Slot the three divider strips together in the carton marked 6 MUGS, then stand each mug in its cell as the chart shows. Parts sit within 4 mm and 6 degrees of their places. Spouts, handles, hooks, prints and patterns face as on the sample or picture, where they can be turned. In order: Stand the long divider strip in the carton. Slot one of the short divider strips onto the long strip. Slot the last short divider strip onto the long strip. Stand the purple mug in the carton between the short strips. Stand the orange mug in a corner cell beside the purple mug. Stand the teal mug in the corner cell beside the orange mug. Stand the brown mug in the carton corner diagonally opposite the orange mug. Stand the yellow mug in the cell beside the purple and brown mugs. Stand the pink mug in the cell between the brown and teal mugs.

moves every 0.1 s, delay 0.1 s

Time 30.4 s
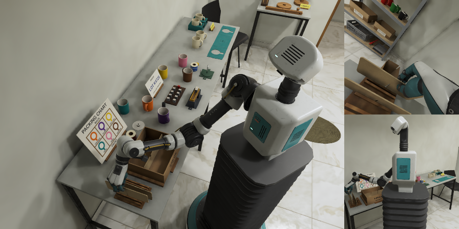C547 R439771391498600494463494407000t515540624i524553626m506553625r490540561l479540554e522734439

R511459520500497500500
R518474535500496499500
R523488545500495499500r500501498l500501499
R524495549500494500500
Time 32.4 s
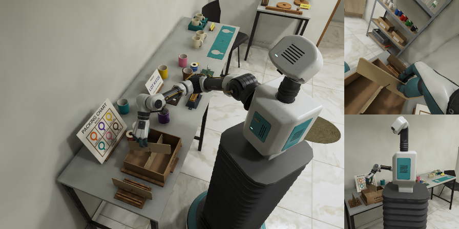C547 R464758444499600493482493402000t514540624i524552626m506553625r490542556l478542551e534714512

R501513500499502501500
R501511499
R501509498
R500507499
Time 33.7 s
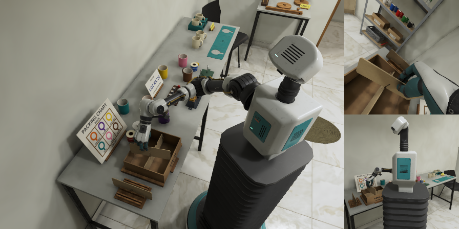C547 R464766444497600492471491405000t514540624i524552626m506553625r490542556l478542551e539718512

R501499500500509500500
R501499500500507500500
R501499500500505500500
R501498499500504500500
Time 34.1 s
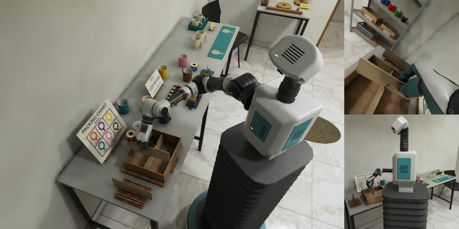C547 R464766445496600492462491408000t514540624i524552626m506553625r490542556l478542551e540717514

hold
hold
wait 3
R500500499
hold
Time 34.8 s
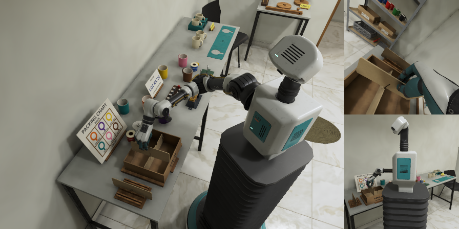C547 R464766445496600492459491409000t514540624i524552626m506553625r490542556l478542551e541716515

hold
hold
R500500498
R500502498
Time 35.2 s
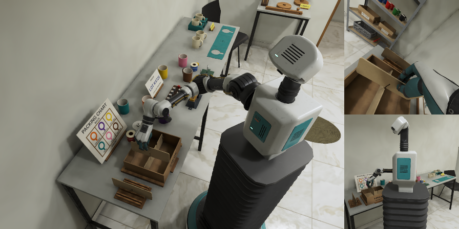C547 R464767445496600492459491409000t514540624i524552626m506553625r490542556l478542551e541717514

R500504499
R501504499
R501504499
R501505499
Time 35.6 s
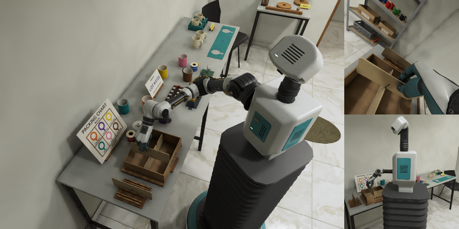C547 R464768445496600492459491409000t514540624i524552626m506553625r490542556l478542551e542719513

R500505499
R501505499
R501506499500501500500
R501506499
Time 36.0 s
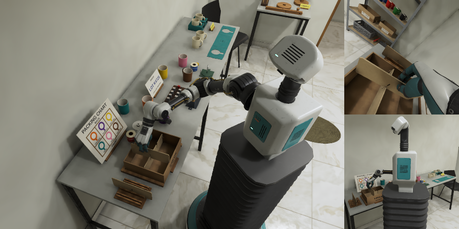C547 R464771444496600492459491409000t514540624i524552625m506553625r490542556l478542551e542721512

R501506499
R501506499
R501506499
R501506499
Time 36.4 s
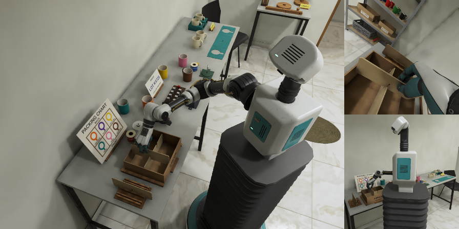C547 R464773444496600492459491409000t514540624i524552625m506553625r490542556l478542551e543723511

R500506499
R500506499
R501507499
R501507499
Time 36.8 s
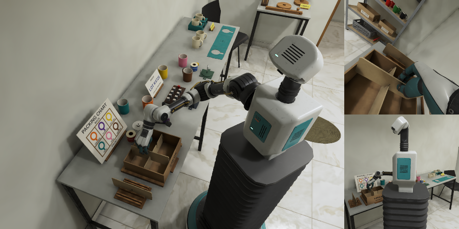C547 R464775444496600492459491409000t514540624i524552625m506553625r490542556l478542551e544725509

R501506500
R501506500
R501506499
R501506499
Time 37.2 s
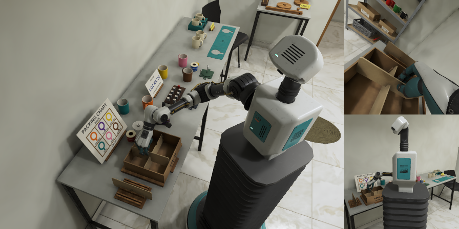C547 R464778445496600492459491409000t514540624i524552625m506553625r490542556l478542551e545727508

R501508499
R501510499
R500508499
R501506499t504520492i497490496m499489494r500501499
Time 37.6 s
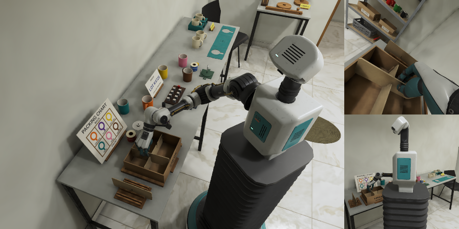C547 R464780444496600492459491409000t514540624i524552625m506553625r490542556l478542551e545728506

R501506499
R501506499
R501506499
R500506499
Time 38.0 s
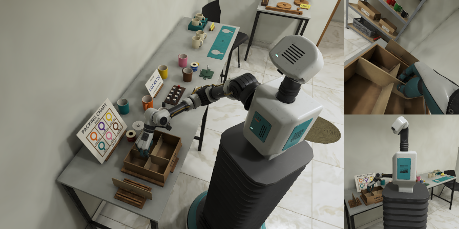C547 R464783444496600492459491409000t514540624i524552625m505553625r490543556l478542551e546730505

R500507499
R501506499
R501506499
R500506499
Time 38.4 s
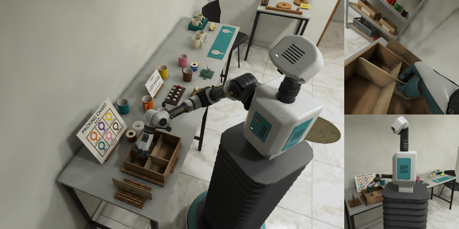C547 R464785444496600492459491409000t514540624i524552625m505553625r490543556l478542551e546731503

R500505499
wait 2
R500503500t502510497i498495498m500494498
Rt501500500i500499500m500499500
Rt500498500i500502500m500502500
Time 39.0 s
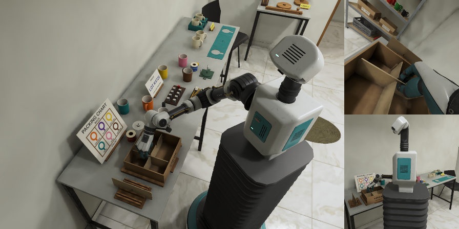C547 R464786444495600492459490409000t514540624i524552626m506553625r490543556l478542551e547732503

Rt500496500i500504500m500504500
Rt500493499i501512500m500508499r500499502l500499501
R501498499t501493500i500510500m500508500r501497503l500499503
R501490499t501496500i500505500m500504500r500498506
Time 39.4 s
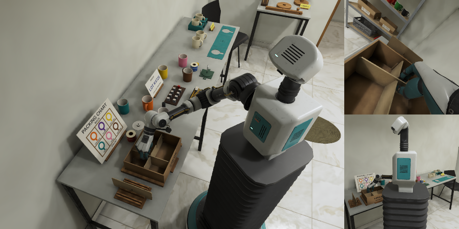C547 R464788445496600492459491409007t514536624i524557626m506558625r490543556l478541551e547733502

R501480499r500499504l501499505
R500467498m501500500
R498458493r500500502l500500503
R491464479501499500500r500500502l500500502
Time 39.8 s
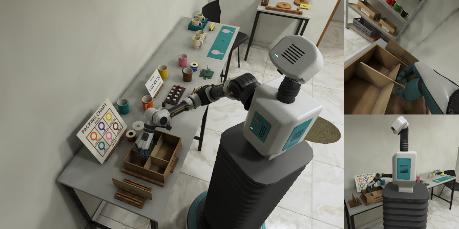C547 R464780444496600492459491409016t515531624i524562626m506562625r490540562l478540556e545728506

R483476463r500500502
R477488452501498499500r500500502
R476495448r500500502l501500501
R476499447502498499500r500500502
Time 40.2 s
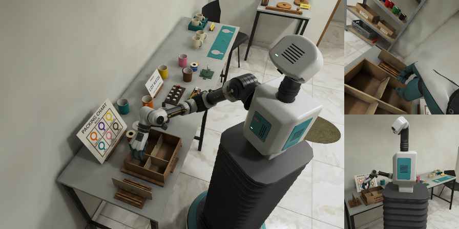C547 R458770432496600493460492409016t515531624i524562626m507562625r490540564l478540558e538736491

R477499449
R479498453501498500500l500499501
R482498459501498500500
R487498469
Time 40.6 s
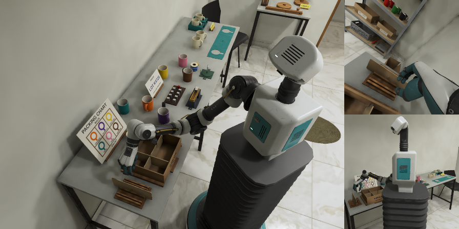C547 R448770411498600494462494408016t515531624i524562626m507562625r490540566l479540559e529740460

R492498480
R497498491501500501500
R500498497
hold
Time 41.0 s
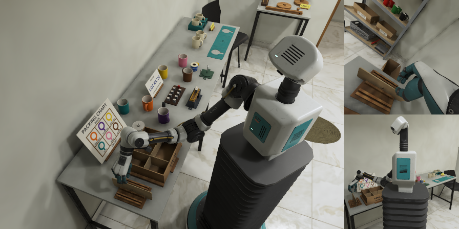C547 R443770401498600495464495407016t515531624i524562626m507562625r490540566l479539560e525737449

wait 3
R502498500
hold
hold
R501498500
hold
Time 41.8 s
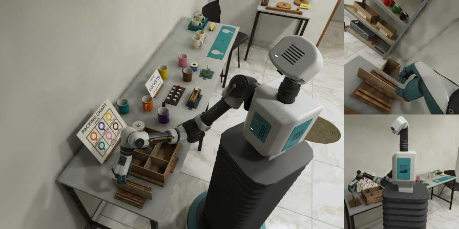C547 R443770401498600496464495407016t515531624i524562626m507562625r490540566l479539560e525738449

hold
R501504500
R500510500499500500500
R501518499
R500522499
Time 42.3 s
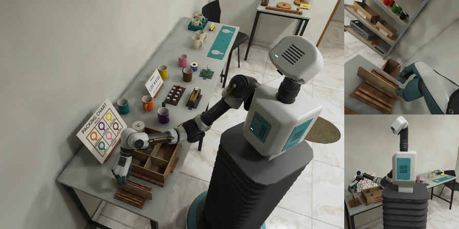C547 R443773401498600495464495407016t515531624i524562626m507562625r490540566l479539560e525738449

R501522499
R501519500
R502514500
R502510500
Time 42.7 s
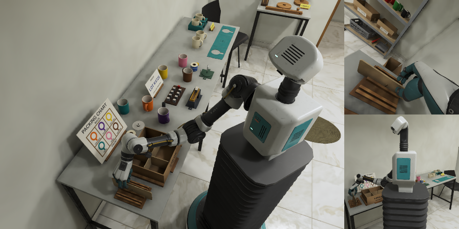C547 R443782401498600495464495407016t515531624i524562626m507562625r490540566l479539560e526738448

R501505499
hold
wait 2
Rt500505500i500494500m500495500
R502499500
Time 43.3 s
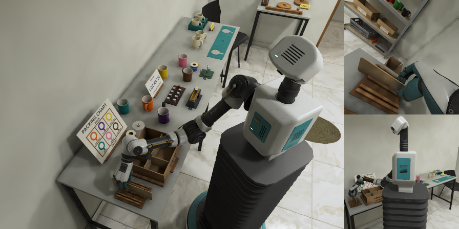C547 R443785401498600495464494407016t515531624i524562626m507562625r490540566l479539560e526738448

Rt500505500i500494500m500495500
Rt500504500i500493500m500495500
Rt500504500i500494500m500495500
Rt500504500m500495500
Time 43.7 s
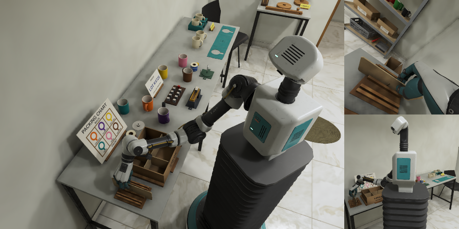C547 R443785401498600495464494407004t515537624i524555626m507556625r490540566l479539560e527738448

Rt500503499i499496498m500499499
R501497500t501511496i498493497m499497498r500500498l500501498
R501491500t502518492i497490496m499494496r500500497l501500497
R501482500t502520492i497489496m499492496l501500497
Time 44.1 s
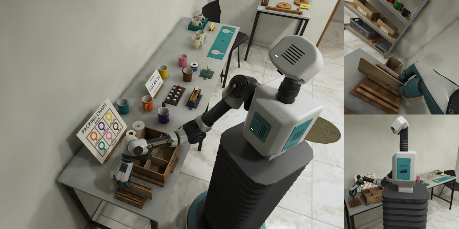C547 R443785401498600495464495407000t515538624i524552626m506553625r490540565l478539559e527738448

R501470500i497488495r500500497l501501497
R501460499r500500497l501500497
R501452499l500500498
R502450498500502500500i496491496r500500497l500500498
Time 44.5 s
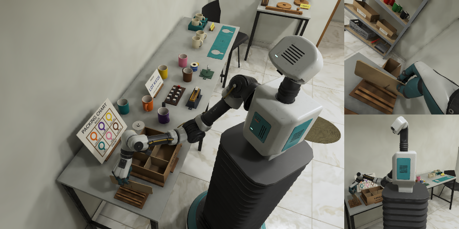C547 R443774401498600495463494407000t515539624i525551625m506553625r490540561l479540555e526738449

R504458492500509499500
R505471487500514499500r500501497l500501498
R506485487500514500500
R505493491501510500500
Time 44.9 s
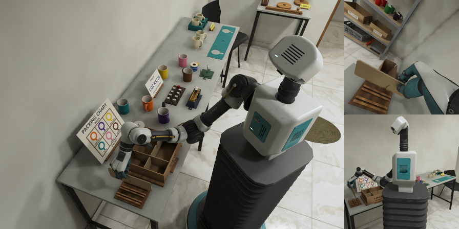C547 R443757399498600495453494412000t515540624i524551626m506553625r490540558l479540553e525737446

R503498495i497490496r500501499l500501499
R501498498500502500500
hold
Rr499501499l500501499
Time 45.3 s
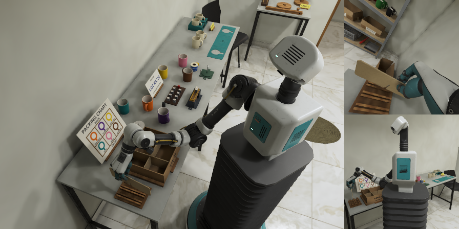C547 R444756396498600496445495417000t515540624i524551626m506553625r490541557l478541552e527738442

hold
B499499500
B495496500
B490492500
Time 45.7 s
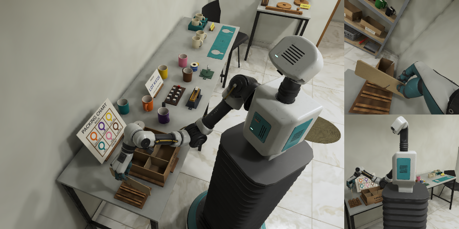C547 R444756396498600496445495417000t515540624i524551626m506553625r490542556l478542551e527738442

B484487500
B479483500
B475479500
B471476500
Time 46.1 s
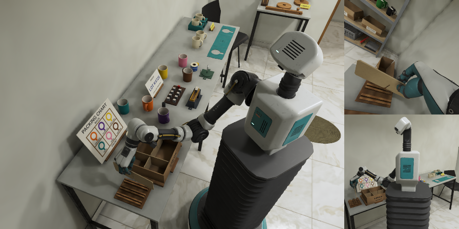C547 R448756406498600496445495417000t515540624i524551626m506553625r490542556l478542551e530738450

B467473500
B465472500
B463470499
B462469499
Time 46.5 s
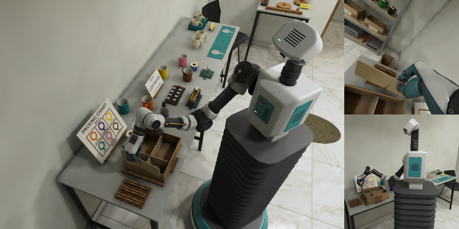C547 R455756423498600495445495417000t515540624i524551626m506553625r490542556l478542551e537738467

B462469500
B463470500
B464470500
B466472500
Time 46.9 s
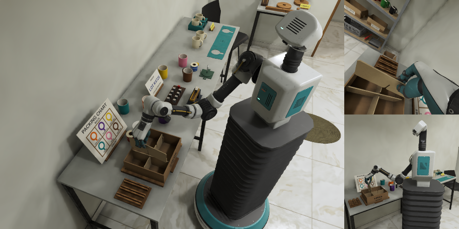C547 R463756443498600495445495417000t515540624i524551626m506553625r490542556l478542551e545738486

B469475500
B472477500
B476480500
B481484500
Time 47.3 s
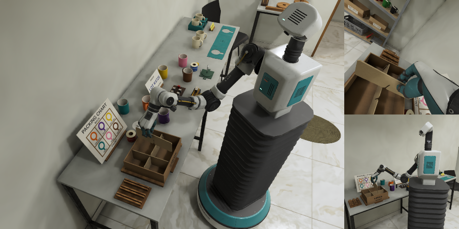C547 R470756459497600495445495417000t515540624i524551626m506553625r490542556l478542551e552738503

B486489500
B492493500
hold
hold
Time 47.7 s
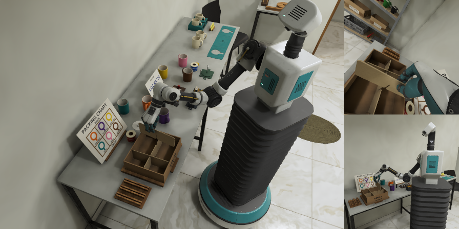C547 R473756466497600495445495417000t515540624i524551626m506553625r490542556l478542551e555738511

hold
hold
hold
hold
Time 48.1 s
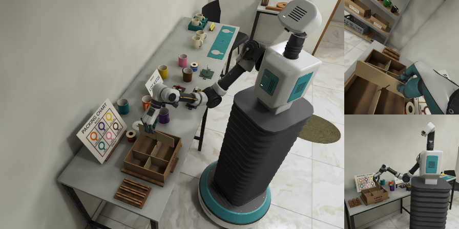C547 R472756465498600496445495417000t515540624i524551626m506553625r490542556l478542551e555738511

hold
Rt504519492m499491495r500501500
hold
hold
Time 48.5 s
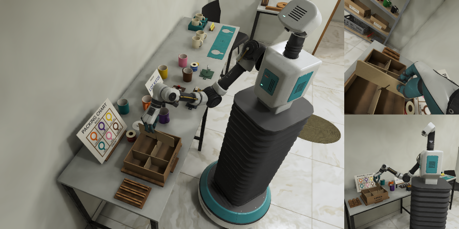C547 R472756465498600495445495417000t515540624i524552626m506553625r490543556l478542551e555738511

hold
R502503500498503501500
R503509500497506501500
R503512500497506501500
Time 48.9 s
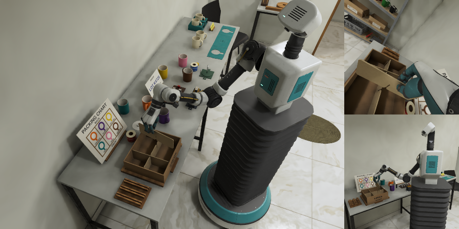C547 R472758465497600494443493418000t515540624i524552626m505553625r490543556l478542551e556738511

R502512500498504501500
R502512500499503501500
R502510499
R501508499
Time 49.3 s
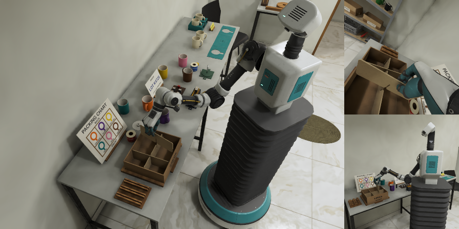C547 R473763465496600492438491422000t515540624i524552626m505553625r490543556l478542551e560741513

R501506500
hold
hold
R501498499
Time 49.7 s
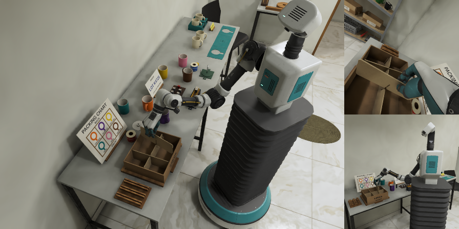C547 R473766465495600492438491422000t515540624i524552626m505553625r490543556l478542551e561742513

hold
hold
R501498499500496500500
R501498499499492500500
R500498499499489499500
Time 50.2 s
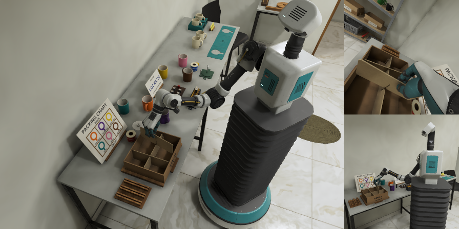C547 R472766465496600491441491420000t515540624i524552626m505553625r490543556l478542551e560742513

R500499499499489499500
R500498498499491500500
R501498498500493500500
R501497498500494500500
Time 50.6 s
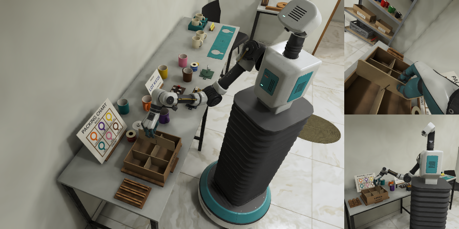C547 R472766464498599490454490412000t515540624i524552626m505553625r490543556l478542551e556739515

R501498499500496500500
R501499500500498500500
hold
hold
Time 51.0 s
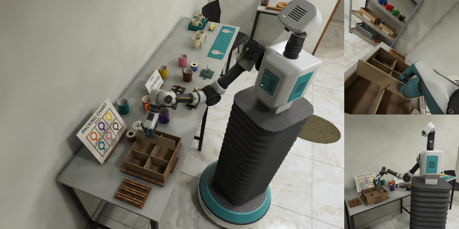C547 R472766464499599490457490410000t515540624i524552626m505553625r490543556l478542551e554738515

R502499499t502519493i497489496m500492496
R502502499500499500500
R501504499
R501504500
